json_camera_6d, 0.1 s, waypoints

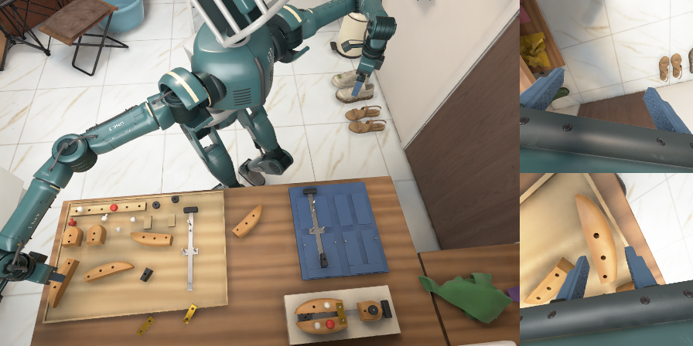R -611 302 874, -3 46 89, -97 -22 8, 50. L 351 -325 1052, -2 46 89, 38 -81 43, 110. Base. Camera 1756, 2 -46 -89
{"right": {"position": [-0.611, 0.302, 0.874], "rotation": [-0.231, 0.860, -0.454, -0.972, -0.217, 0.084], "gripper": 0.050}, "left": {"position": [0.351, -0.325, 1.052], "rotation": [-0.923, -0.351, 0.159, 0.385, -0.815, 0.434], "gripper": 0.110}, "base": [0.000, 0.000, 0.000]}

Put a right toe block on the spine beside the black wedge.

{"right": {"position": [-0.608, 0.318, 0.905], "rotation": [-0.228, 0.859, -0.458, -0.973, -0.212, 0.086], "gripper": 0.050}, "left": {"position": [0.350, -0.326, 1.052], "rotation": [-0.923, -0.351, 0.159, 0.385, -0.815, 0.434], "gripper": 0.110}, "base": [0.000, 0.000, 0.000]}
